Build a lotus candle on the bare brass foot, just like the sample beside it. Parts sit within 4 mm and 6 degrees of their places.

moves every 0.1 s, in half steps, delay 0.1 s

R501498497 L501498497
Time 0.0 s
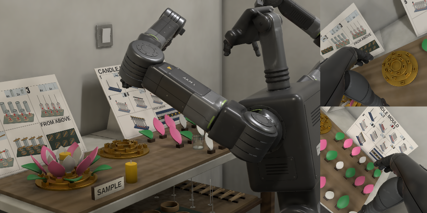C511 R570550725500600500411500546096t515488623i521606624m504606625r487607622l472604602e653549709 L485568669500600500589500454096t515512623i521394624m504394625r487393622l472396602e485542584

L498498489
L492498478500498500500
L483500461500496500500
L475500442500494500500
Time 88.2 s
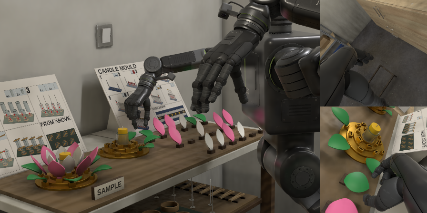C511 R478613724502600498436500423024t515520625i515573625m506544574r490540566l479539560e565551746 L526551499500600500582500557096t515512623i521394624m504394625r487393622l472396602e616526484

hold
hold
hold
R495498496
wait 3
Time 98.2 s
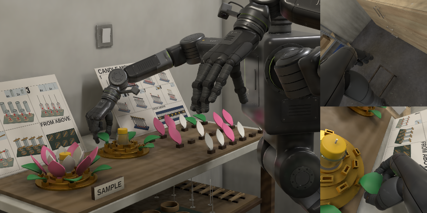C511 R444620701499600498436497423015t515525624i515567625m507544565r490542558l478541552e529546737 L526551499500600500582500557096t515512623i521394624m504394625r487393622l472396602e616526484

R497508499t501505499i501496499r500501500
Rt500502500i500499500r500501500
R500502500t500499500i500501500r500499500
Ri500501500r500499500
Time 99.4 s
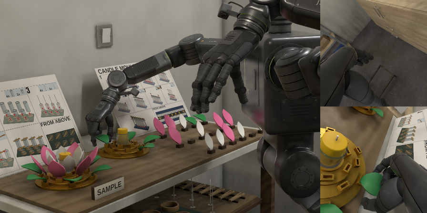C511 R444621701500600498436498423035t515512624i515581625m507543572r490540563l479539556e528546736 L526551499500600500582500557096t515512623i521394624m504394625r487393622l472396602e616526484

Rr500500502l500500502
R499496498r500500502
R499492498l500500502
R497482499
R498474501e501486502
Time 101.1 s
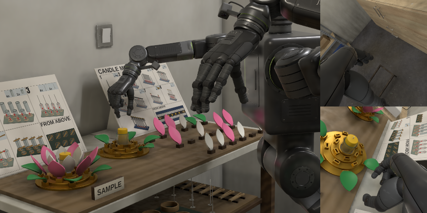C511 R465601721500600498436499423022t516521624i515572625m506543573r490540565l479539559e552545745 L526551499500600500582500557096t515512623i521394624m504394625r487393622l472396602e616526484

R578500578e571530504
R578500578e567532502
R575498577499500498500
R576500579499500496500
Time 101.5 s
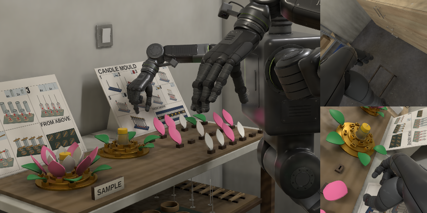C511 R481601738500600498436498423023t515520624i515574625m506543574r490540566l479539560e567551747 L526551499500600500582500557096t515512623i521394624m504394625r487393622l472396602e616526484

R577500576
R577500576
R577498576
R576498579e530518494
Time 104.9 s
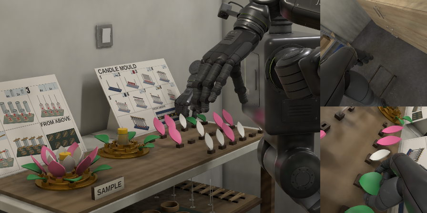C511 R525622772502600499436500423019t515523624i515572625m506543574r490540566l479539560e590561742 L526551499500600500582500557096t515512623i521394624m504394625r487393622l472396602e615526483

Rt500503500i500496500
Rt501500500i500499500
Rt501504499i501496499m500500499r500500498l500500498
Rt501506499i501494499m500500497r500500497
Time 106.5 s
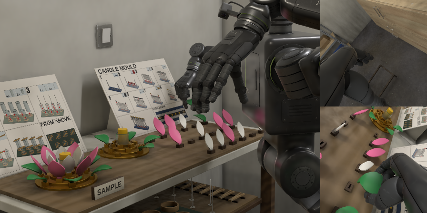C511 R525604772502600499436500423015t515526624i515568625m506544564r490541558l478541552e592558742 L526551499500600500582500557096t515512623i521394624m504394625r487393622l472396602e615526484

hold
hold
hold
R498492497
R495484493500498500500
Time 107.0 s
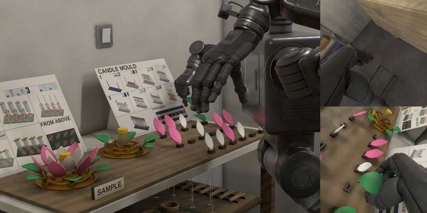C511 R525602772502600499436500423015t515526624i515568625m506544564r490542557l478541552e592558742 L526551499500600500582500557096t515512623i521394624m504394625r487393622l472396602e616526484

R486476483500494500500
R473474472500492500500
R458476454500486500500
R445482438500482500500
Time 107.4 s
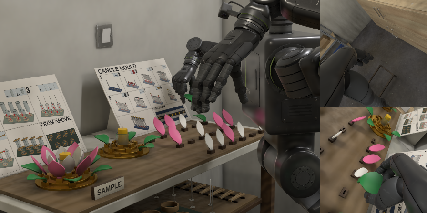C511 R521598768502600499440500420015t515526624i515568625m506544564r490542557l478541552e591557743 L526551499500600500582500557096t515512623i521394624m504394625r487393622l472396602e616526484

R432490426500476500500
R428496421500476500500
R426496417500474500500
R427498415498474501500
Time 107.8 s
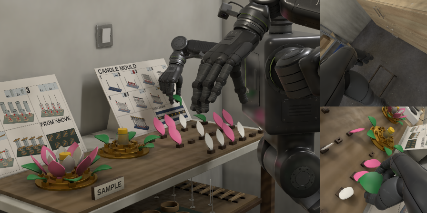C511 R508596753502600500454501411015t515526624i515568625m506544564r490542557l478541552e584555745 L526551499500600500582500557096t515512623i521394624m504394625r487393622l472396602e615526483

R425498416498474501500
R425498416498474501500
R425498416501474502500
R426498417501474502500
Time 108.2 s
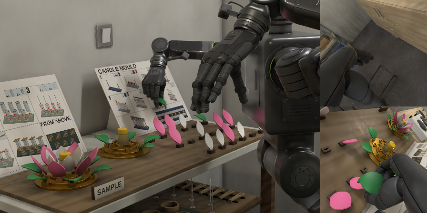C511 R493596736502600499471500404015t515526624i515568625m506544564r490542557l478541552e571551747 L526551499500600500582500557096t515512623i521394624m504394625r487393622l472396602e616526484

R425498416500474500500
R425498416498474501500
R426498417498474501500
R426498417498474501500
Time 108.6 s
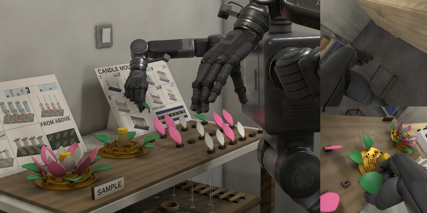C511 R478596719502600500490500401015t515526624i515568625m506544564r490542557l478541552e553545745 L526551499500600500582500557096t515512623i521394624m504394625r487393622l472396602e616526484

R426498417501476502500
R425498416501474502500e403478458 Le501500502
R426500417500474500500e402480449
R425498416498474501500e399484438
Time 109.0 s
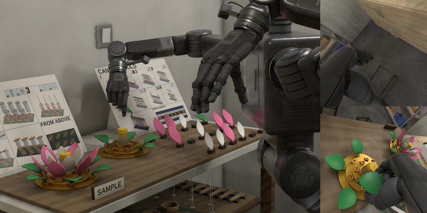C511 R463596702502600500509500400015t515526624i515568625m506544564r490542557l478541552e533541739 L526551499500600500582500557096t515512623i521394624m504394625r487393622l472396602e616526484

R425500416500474500500
R427500419501476502500
R434506426500478500500
R444516437498480501500
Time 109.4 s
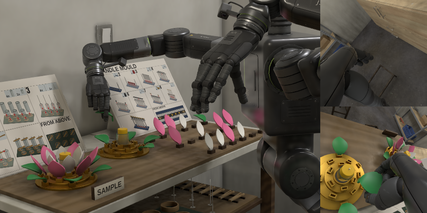C511 R447596685502600500526500403015t515526624i515568625m506544564r490542557l478541552e512539724 L526551499500600500582500557096t515512623i521394624m504394625r487393622l472396602e616526484

R461532454498484501500
R474542469501490502500
R486550487501496502500e483518475
R495554496
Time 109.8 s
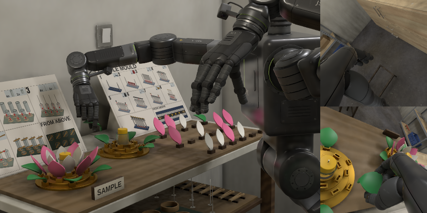C511 R440603676502600500536500407015t515526624i515568625m506544564r490542557l478541552e501543711 L526551499500600500582500557096t515512623i521394624m504394625r487393622l472396602e616526484

R499552503
R501546502
R498532501
R500522500
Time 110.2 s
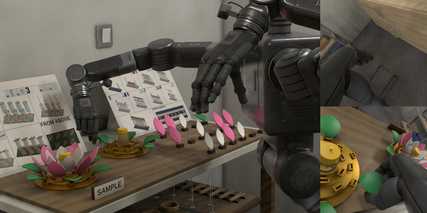C511 R440614676501600500536500407015t515526624i515568625m506544564r490542557l478541552e499548709 L526551499500600500582500557096t515512623i521394624m504394625r487393622l472396602e616526484

R500512500
hold
hold
hold
hold
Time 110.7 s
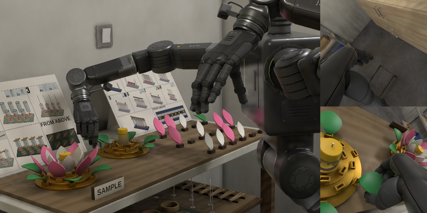C511 R440616676501600500536500407015t515526624i515568625m506544564r490542557l478541552e499550709 L526551499500600500582500557096t515512623i521394624m504394625r487393622l472396602e616526484

hold
R501498502
hold
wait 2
R498504501499498498500
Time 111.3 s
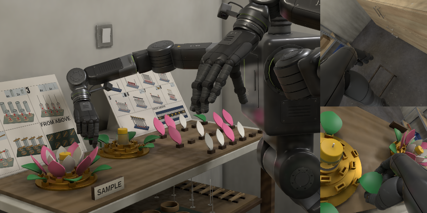C511 R440616676501600500536500407015t515526624i515568625m506544564r490542557l478541552e499550709 L526551499500600500582500557096t515512623i521394624m504394625r487393622l472396602e616526484

R497510499
R499512498
R500506500
R501504502
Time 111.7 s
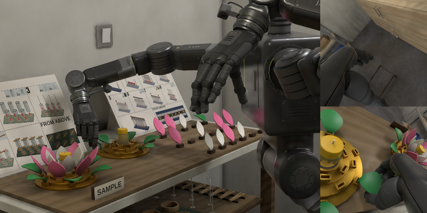C511 R440618676502600500537499407015t515526624i515568625m506544564r490542557l478541552e499551708 L526551499500600500582500557096t515512623i521394624m504394625r487393622l472396602e616526484

hold
R503504501
R503504501
R501504502
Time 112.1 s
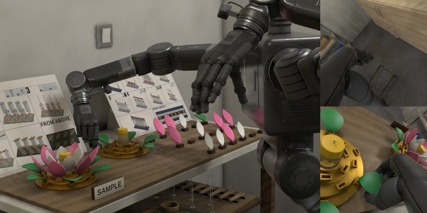C511 R440619676502600500537499407015t515526624i515568625m506544564r490542557l478541552e499551708 L526551499500600500582500557096t515512623i521394624m504394625r487393622l472396602e616526484

R501504502
hold
hold
hold
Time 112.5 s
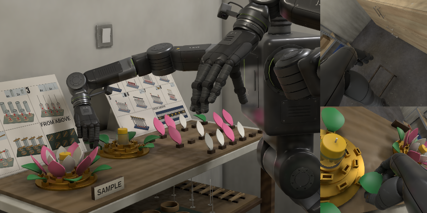C511 R440619676502600500537499407015t515526624i515568625m506544564r490542557l478541552e499552708 L526551499500600500582500557096t515512623i521394624m504394625r487393622l472396602e616526484

R498502501499500498500t499505499r499501500
R498504501499500496500
R499506498499502496500
R499508498499502496500t500503500i501496500
Rt500501500i500499500
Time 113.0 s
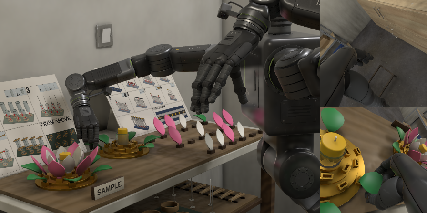C511 R440620676504600499536498407015t514526624i515568625m506544564r490542557l478541552e498553707 L526551499500600500582500557096t515512623i521394624m504394625r487393622l472396602e616526484

Rt501500500i500501500
Rt501499500
Rt501499500i500501500
Rt500498500i500502500
Rt500494500i500506500m500500502r500499501l500499501
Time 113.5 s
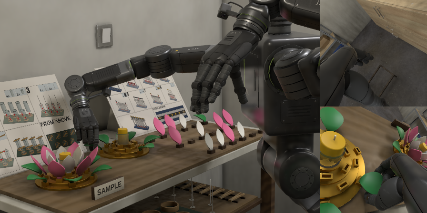C511 R440621676505600499535497407018t515524624i515570625m506544564r490542557l478541552e498554706 L526551499500600500582500557096t515512623i521394624m504394625r487393622l472396602e616526484

Rt500488500i500511500m500499505r501498503l500499504
Rm500500506r500499503
Rm500500506l500500503
Rm500500505r500500502
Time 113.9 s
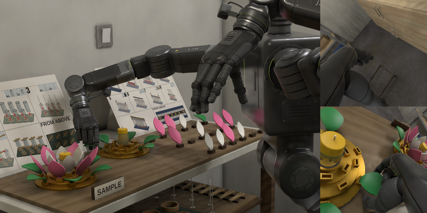C511 R440621676505600499536497407033t515514624i515580625m506544569r490541560l478540555e498554706 L526551499500600500582500557096t515512623i521394624m504394625r487393622l472396602e616526484

Rr500500502l500500502
Rr500500502
R499496503r500500502
R498490501r500500502l501500501
